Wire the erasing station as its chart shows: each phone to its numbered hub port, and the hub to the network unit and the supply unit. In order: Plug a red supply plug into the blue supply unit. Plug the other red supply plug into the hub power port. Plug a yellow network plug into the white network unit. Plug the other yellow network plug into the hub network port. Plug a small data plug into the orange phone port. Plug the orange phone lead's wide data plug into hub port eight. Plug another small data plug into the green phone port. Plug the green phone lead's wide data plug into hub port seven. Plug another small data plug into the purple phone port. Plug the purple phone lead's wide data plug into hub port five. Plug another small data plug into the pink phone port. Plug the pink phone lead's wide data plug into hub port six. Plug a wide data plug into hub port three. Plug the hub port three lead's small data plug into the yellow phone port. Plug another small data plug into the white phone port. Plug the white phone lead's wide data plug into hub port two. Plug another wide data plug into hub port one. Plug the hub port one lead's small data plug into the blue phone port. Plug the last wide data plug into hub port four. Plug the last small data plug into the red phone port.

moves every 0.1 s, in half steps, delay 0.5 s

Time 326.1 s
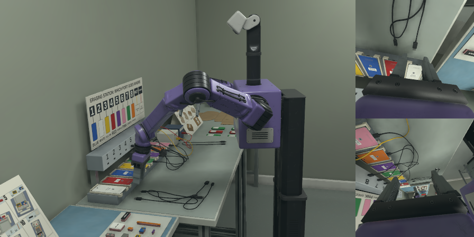C514 R511610727483582445596500471084e600590771 L453646597480598505474500403040e516543550

L502522499
L502526499
L500526500
L500524500
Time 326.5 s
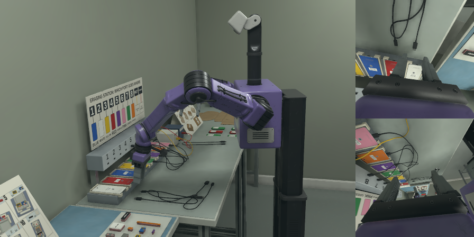C514 R512610727483582445596500471084e600590771 L453645597480598505474500403040e516543549

hold
hold
L500502500
hold
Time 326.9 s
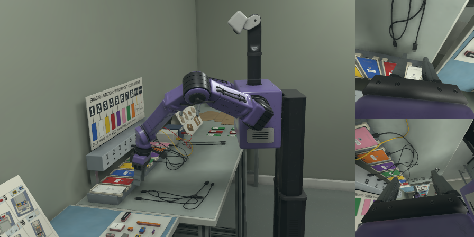C514 R512610727483582445596500471084e600590771 L453648597480598505474500403040e515544550

hold
hold
L500524500500500500492
L501548502
